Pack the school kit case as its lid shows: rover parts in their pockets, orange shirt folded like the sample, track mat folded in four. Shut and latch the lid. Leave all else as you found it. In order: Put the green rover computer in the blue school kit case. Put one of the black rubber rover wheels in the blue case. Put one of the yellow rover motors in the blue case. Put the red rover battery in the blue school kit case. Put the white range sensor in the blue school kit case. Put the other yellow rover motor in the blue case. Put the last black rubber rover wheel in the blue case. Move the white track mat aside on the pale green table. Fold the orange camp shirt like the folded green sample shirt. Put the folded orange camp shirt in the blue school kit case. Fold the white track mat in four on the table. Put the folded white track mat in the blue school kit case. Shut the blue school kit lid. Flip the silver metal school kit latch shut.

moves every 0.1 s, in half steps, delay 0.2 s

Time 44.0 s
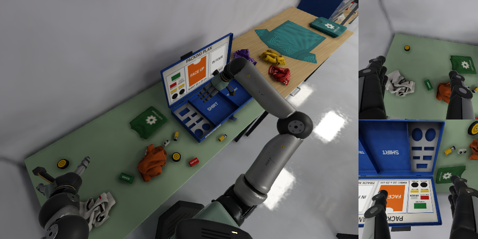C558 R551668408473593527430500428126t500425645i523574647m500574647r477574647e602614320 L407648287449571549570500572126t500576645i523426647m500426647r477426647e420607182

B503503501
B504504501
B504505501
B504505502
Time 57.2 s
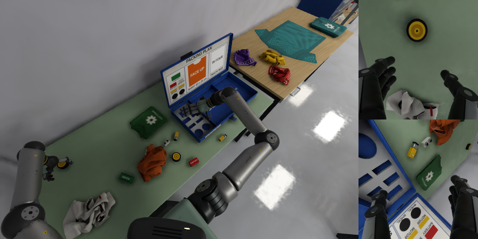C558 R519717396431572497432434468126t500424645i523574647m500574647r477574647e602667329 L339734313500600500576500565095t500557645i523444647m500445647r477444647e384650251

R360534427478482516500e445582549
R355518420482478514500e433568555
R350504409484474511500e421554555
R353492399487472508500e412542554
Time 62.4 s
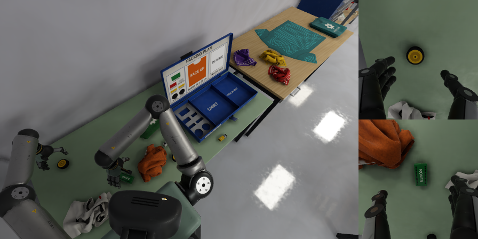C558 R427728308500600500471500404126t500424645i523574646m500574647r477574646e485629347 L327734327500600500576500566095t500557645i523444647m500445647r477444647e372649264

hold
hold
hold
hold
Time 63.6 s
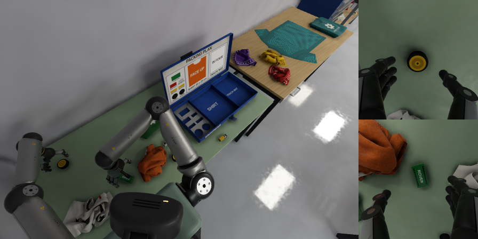C558 R426731308500600500447500415116t500432645i523566647m500566647r477566647e483633348 L323745328500600500576500565088t500554645i523446647m500448646r477446647e373658268

R502510497500532500500i500499500r500499500 Lt500499500i500502500m500502500r500502500
R501510498500530500500t500509502i500495501m500496501r500495501e496510505 Lt500502500i500500499m500498500r500500499
R501510498500530500500t500501500i500501500m500500499r500501500e496508502 Li500500499r500500499
R502510497500532500500t500504500i500498500m500498500r500498500 Li500499500r500499500
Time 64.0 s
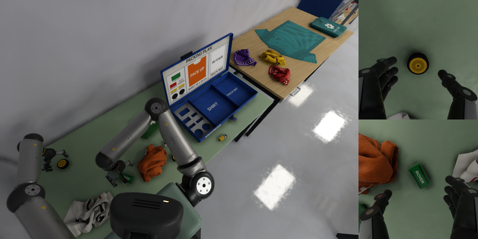C558 R426733308500600500428500430111t500434646i523563647m500563647r477563647e482636349 L323745328500600500576500565084t500552645i523449647m500450646r477449647e372658268

R502510497502532501500t500497498i500502499m500502499r500502499
R502510497502532501500
R502510497500530500500t500497499
R501510498500530500500i500501500r500501500
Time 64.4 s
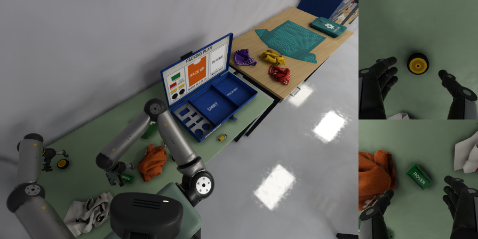C558 R426736308500600500413500450108t500437645i523562647m500562647r477562647e480638350 L323745328500600500576500565087t500553645i523448646m500448646r477448646e372658268

R501508498500532500500
R502510497500532500500
R502510497500532500500
R501508498502530501500e496508502
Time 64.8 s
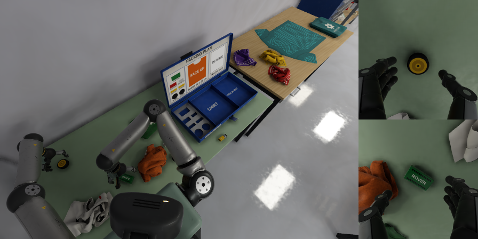C558 R426738307500600500404500473111t500435645i523563647m500563646r477563646e479642351 L323745328500600500576500565087t500553645i523448646m500448646r477448646e372658268

R501510498502530501500e496508502
R502510497500530500500e495514504
R502510497500532500500e496514505
R501510498500532500500
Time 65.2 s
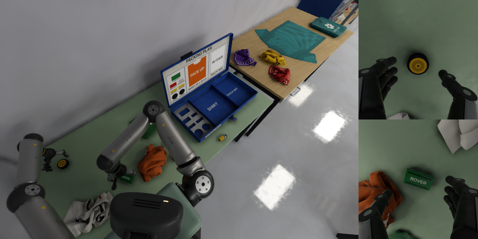C558 R426741307500600500400500496111t500435645i523563647m500563646r477563647e478644351 L323745328500600500576500565087t500553645i523448646m500448646r477448646e372658268

R502510497500530500500
R502508497502530501500
R502508497502528501500
R501506498499518502500
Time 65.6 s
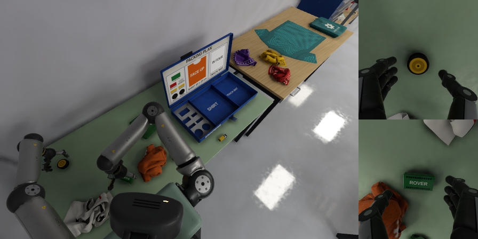C558 R426744307500600500402500521111t500435645i523563647m500563646r477563647e477647352 L323745328500600500576500565087t500553645i523448646m500448646r477448646e372658268

hold
R503498500500500500500
hold
R501498498
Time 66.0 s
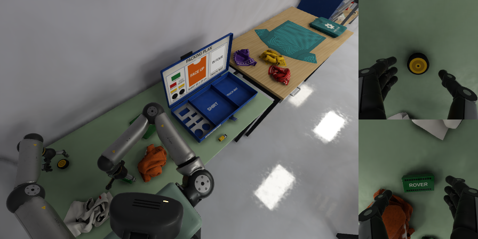C558 R426745307500600500405500532111t500435645i523563647m500563646r477563647e477648352 L323745328500600500576500565087t500553645i523448646m500448646r477448646e372658268

hold
L506498499
hold
hold
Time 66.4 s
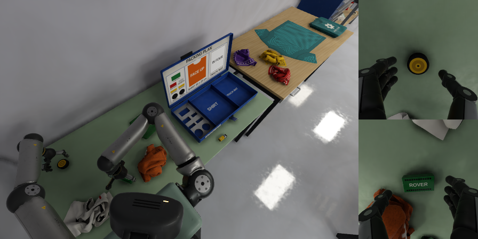C558 R426745306500600500405500531111t500435645i523563647m500563646r477563647e477648352 L323745328500600500576500565087t500553645i523448646m500448646r477448646e372658268

L504500498
hold
hold
R503500500t500504500i500496500m500496500r500496500 L502500497t500497499i500504500m500504500r500504500
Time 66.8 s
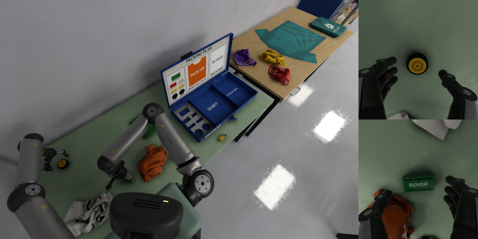C558 R426745306500600500405500531111t500435645i523563647m500563646r477563647e477648352 L323746328500600500576500565087t500553645i523448646m500448646r477448646e373658268

R503506500t500505501i500498501m500498501r500498501 L502504497t500496500i500502500m500502500r500502500
R501510498t500514502i500494501m500493501r500494501 L505508496t500488500i500506501m500506501r500506501
R501510498t500502500i500498500m500499500r500498500 L505510496t500499500i500502500m500502500r500502500
R503508500t500504501i500497500m500497500r500497500 L502510497t500496500i500504500m500504500r500504500
R503508500t500495499i500501499m500501499r500501499 L502510497t500489499i500508500m500508500r500508500
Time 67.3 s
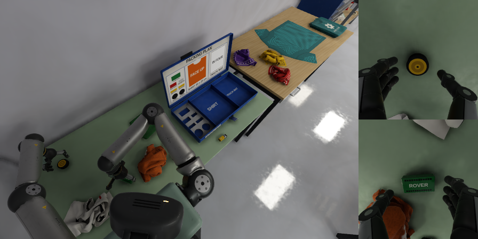C558 R426746306500600500405500531099t500442646i523559647m500559647r477559647e476649352 L324747328500600500576500565076t500546645i523452647m500452647r477452647e372659268

R503510500t500497499 L505508496t500502500i500501500m500499500r500501500
R503510500 L504508495t500505500i500497500r500497500
R503510500m500501500 L502510497
R501510498 L504510498
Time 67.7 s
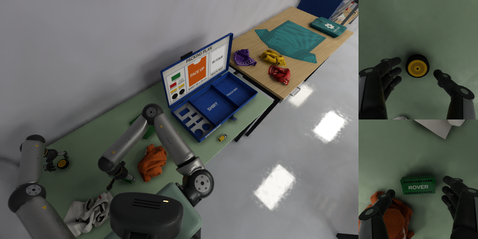C558 R426749306500600500405500531101t500440645i523559646m500559646r477559646e476651352 L324749328500600500576500565070t500543645i523456647m500456647r477456647e372660268

R501510498 L505508496
R503508500 L504508495
R503508500 L502508497t500501500
R503510500 L504510498
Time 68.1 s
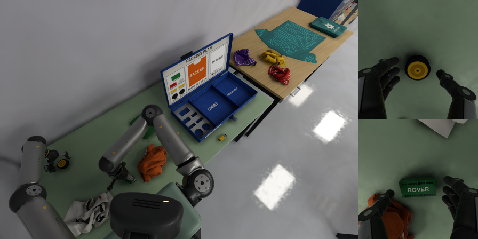C558 R426751306500600500405500531103t500439645i523559646m500560646r477559646e475652352 L324752328500600500576500565078t500548645i523453647m500453647r477453647e371661268

R503510500 L504510498
R503510500 L505510496
R501508498e497500498 L505508496
R501504498
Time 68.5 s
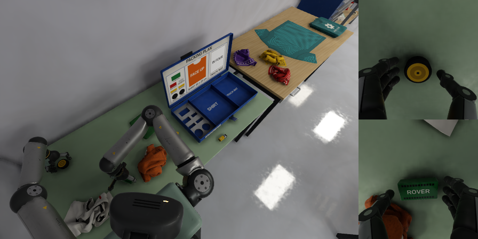C558 R426753307500600500405500531103t500439645i523559646m500560646r477559646e475654353 L324755328500600500576500565078t500549645i523453647m500453647r477453647e371663268

L502498497
hold
hold
Rt500502500i500497500m500498500r500497500 Lt500498500i500502500m500502500r500502500
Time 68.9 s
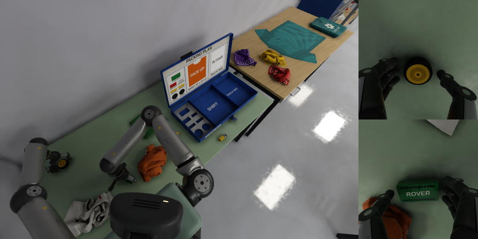C558 R425754306500600500405500531103t500439645i523559646m500560646r477559646e474653352 L324756327500600500576500565078t500549645i523453647m500453647r477453647e371663267

Rt500505500i500494500m500494500r500494500 Lt500495500i500505500m500505500r500505500
Ri500494500r500494500
Ri500494500m500494500r500494500 Li500505500m500505500r500505500
Rt500502500i500494500m500494500r500494500 Li500505500m500505500r500505500
Rt500502500i500494500m500494500r500494500 Lt500497500i500505500m500505500r500505500
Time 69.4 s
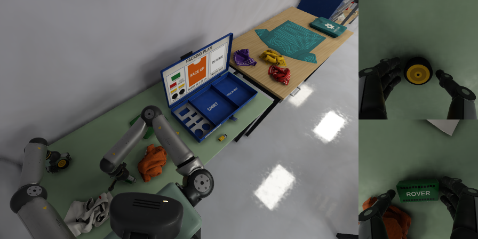C558 R426755306500600500405500531095t500443645i523555646m500555646r477555646e474653352 L324756327500600500576500565072t500546645i523456647m500456647r477456647e371663267

Rt500503500i500494500m500494500r500494500 Lt500496500i500505500m500505500r500505500
Rt500504500i500494500m500494500r500494500 Lt500496500i500505500m500505500r500505500
Rt500505500i500494500m500494500r500494500 Lt500495500i500505500m500505500r500505500
Rt500503500i500494500m500495500r500494500 Lt500495500i500505500m500505500r500505500
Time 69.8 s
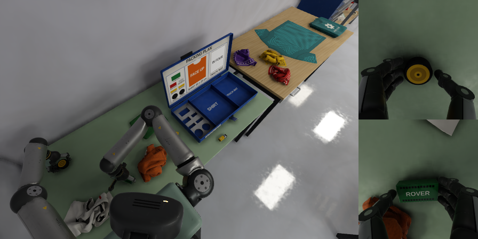C558 R426755306500600500405500531085t500445645i523547646m500547646r477547646e474653352 L324756327500600500576500565062t500542645i523462647m500463647r477462647e371663267

Ri500499500m500499500r500499500 Lt500495500i500505500m500505500r500505500
Rt500509500i500497500m500497500r500497500 Lt500501500i500505500m500500499r500505500
Rt500515500i500495500m500495500r500495500 Lt500501500i500505500r500505500
Rt500516500i500493500m500493500r500493500 Li500505500r500505500
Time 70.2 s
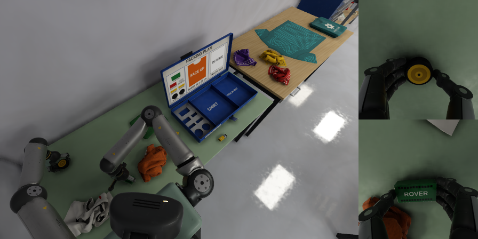C558 R426754306500600500405500531081t500445645i523544646m500544646r477544646e474653352 L324756328500600500576500565056t500539645i523468647m500465647r477468647e371663267

Rt500517500i500491500m500491500r500491500 Li500505500r500505500
Ri500490500m500490500r500490500 Li500505500m500500501r500505500
Li500505500r500501500
Lt500499500i500501500r500501500
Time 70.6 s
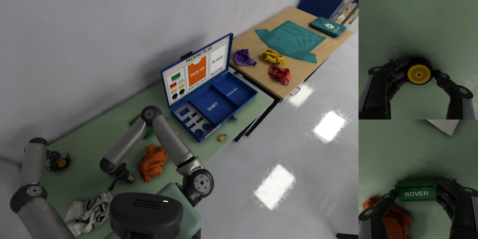C558 R426754306500600500405500531079t500448645i523544646m500544646r477544646e474653352 L324756327500600500576500565058t500541645i523474647m500465646r477473647e371663267

Lt500493499i500502499m500503499r500503499
Lt500488498i500504498m500506499r500506498
Lt500485497i500506498m500507499r500507498
R503498500 Li500507498r500507498
R503490500e502492501 L504488498t500486498i500508498m500506499r500508498e505500506
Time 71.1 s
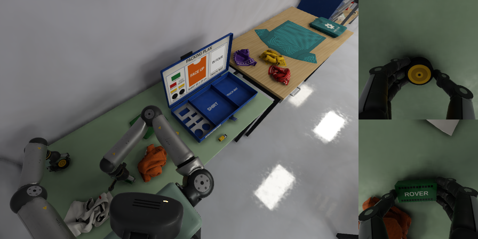C558 R425754306500600500405500531079t500448645i523544647m500544647r477544647e474653352 L324756328500600500576500565055t500539645i523475646m500466646r477474647e371663267

R503474500e502478501 L504472498m500507499e505486506
R503458500e502466501 L504456498e504472505
R504454498e502462501 L504454498e504468505
R502460497e500466500 L504462495e504474508
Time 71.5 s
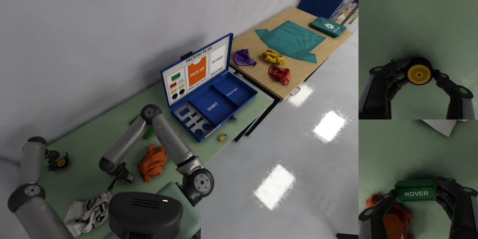C558 R426749307500600500405500531079t500448645i523544647m500544647r477544647e475648352 L324750328500600500576500565055t500538645i523475646m500466646r477474647e371658267

R500462500e499466502 L502462497e504474508
R502460501e499464502 L504460498e504470508
R503458500e499460502 L504458498e505468506
R504466498e497464500 L505464496e502472507
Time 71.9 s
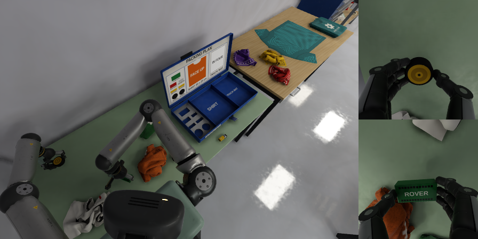C558 R425740307500600500405500531079t500448645i523544647m500544647r477544647e475640352 L324742328500600500576500565055t500538645i523475646m500466646r477474647e371650267

R504480498e497478500 L505478496e502484507
hold
R500498500
hold
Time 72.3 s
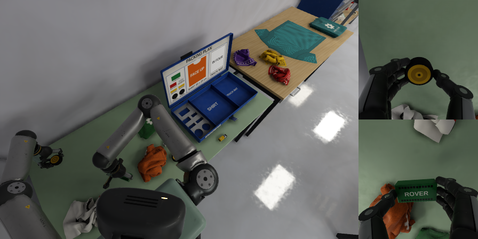C558 R426736306500600500405500531079t500448645i523544647m500544647r477544647e474635352 L324737327500600500576500565055t500538645i523475646m500466646r477474647e371645267

hold
R504496501502498501500 L509494494500502500500
R506492519500486500500 L538490483500508500500e479482471
R505486539500474500500 L568482474500516500500e464462445
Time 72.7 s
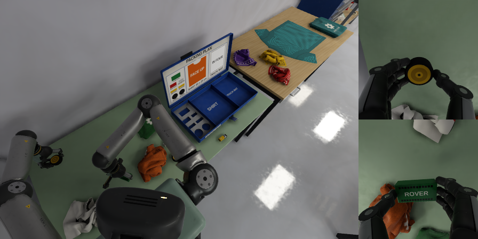C558 R426736307500600500405500531079t500448645i523544647m500544647r477544647e474635352 L324737327500600500576500565055t500538645i523475646m500466646r477474647e371644267

R507484548499468502500 L582476472500520500500
R508484549500466500500 L586476470500520500500
R508484549500468500500 L585478471500518500500
R505484549500468500500 L583480473500518500500
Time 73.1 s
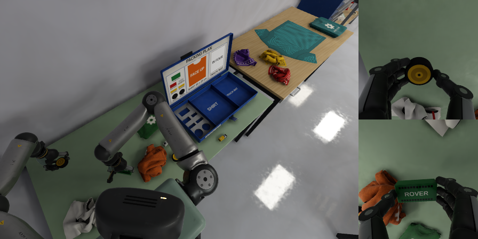C558 R427733316500600500400500508079t500448645i523544647m500544647r477544647e481631356 L340733321500600500584500554055t500538645i523475646m500466646r477474647e363634253

R505484549500466500500 L583482473501520498500
R507484548500466500500 L583480473500520497500
R507484548500468500500 L582480472498518499500
R507484548500468500500e524482505 L582480472500518500500
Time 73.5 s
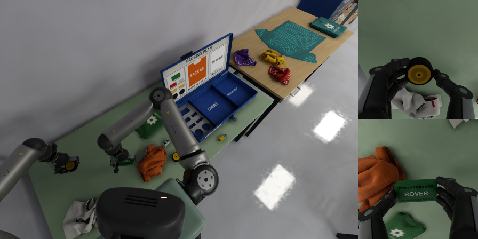C558 R428730327500600500402500482079t500448645i523544647m500544647r477544647e488628359 L358729315500600501591500542055t500538645i523475646m500466646r477474647e360629245

R507486548500468500500e522484504 L580480470500518500500
R507484548500466500500e520486503 L580480470498518499500
R507484548500466500500e520488503 L582480472498520499500
R507484548502468501500e519486502 L577480475500518500500
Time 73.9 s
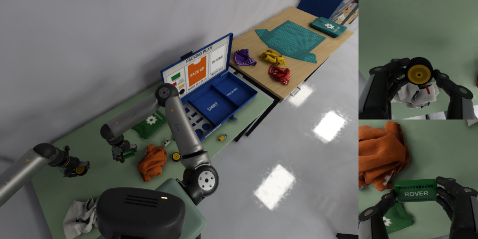C558 R429727338500600500409500458079t500448645i523544647m500544647r477544647e493625360 L376725309500600501596500529055t500538645i523475646m500466646r477474647e360625241

R507484548502468501500 L548488483500510500500
R506484545500468500500
R502490527500480500500
R501498508 L498500499500500497500
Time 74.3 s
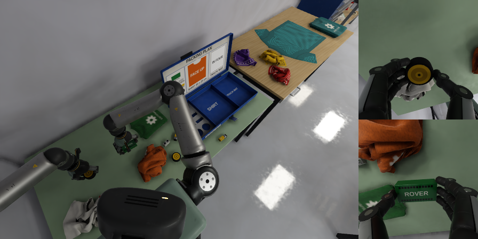C558 R430723349499600500422499437079t500448645i523544647m500544647r477544647e498622360 L386723305499600501598501520055t500538645i523475646m500466646r477474647e361622240

hold
L502498497
R502496497
hold
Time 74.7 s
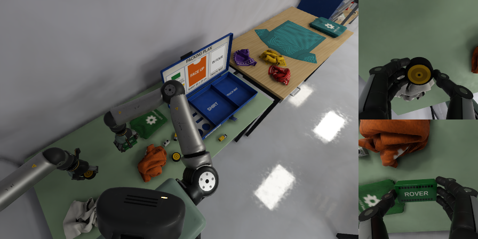C558 R430723350499600500424500435079t500448645i523544647m500544647r477544647e498622360 L386723305501600500598499520055t500538645i523475646m500466646r477474647e361623240

L502498501
R500498497
hold
L501498498
